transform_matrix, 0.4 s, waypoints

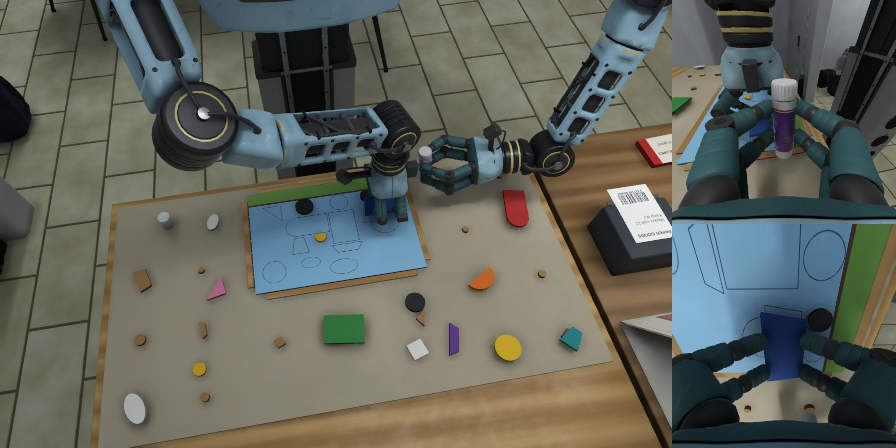R 246 105 25, 1 0 -100, -100 0 -1, 27, tips 19 -22 109, 19 22 109, -19 22 109, -19 -22 109. L 216 191 92, -17 -97 -17, -98 18 0, 16, tips 18 16 130, 19 -16 130, -19 -16 130, -19 16 130. Base. Camera 723 -53 805, -50 7 -86, 17 99 -2
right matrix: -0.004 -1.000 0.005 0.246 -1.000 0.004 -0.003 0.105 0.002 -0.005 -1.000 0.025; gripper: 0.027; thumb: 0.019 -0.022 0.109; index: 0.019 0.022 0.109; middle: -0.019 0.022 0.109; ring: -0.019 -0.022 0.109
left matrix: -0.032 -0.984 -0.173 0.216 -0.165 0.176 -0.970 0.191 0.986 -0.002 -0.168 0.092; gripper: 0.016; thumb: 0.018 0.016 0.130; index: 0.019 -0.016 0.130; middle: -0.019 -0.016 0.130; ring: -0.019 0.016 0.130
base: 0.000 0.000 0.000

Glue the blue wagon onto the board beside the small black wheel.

right matrix: -0.004 -1.000 0.005 0.246 -1.000 0.004 -0.003 0.104 0.002 -0.005 -1.000 0.022; gripper: 0.012; thumb: 0.019 -0.020 0.108; index: 0.019 0.019 0.107; middle: -0.019 0.018 0.107; ring: -0.019 -0.018 0.107
left matrix: -0.032 -0.984 -0.173 0.216 -0.166 0.176 -0.970 0.190 0.986 -0.002 -0.169 0.093; gripper: 0.001; thumb: 0.019 -0.005 0.121; index: 0.019 0.020 0.107; middle: -0.019 0.021 0.106; ring: -0.020 -0.020 0.107
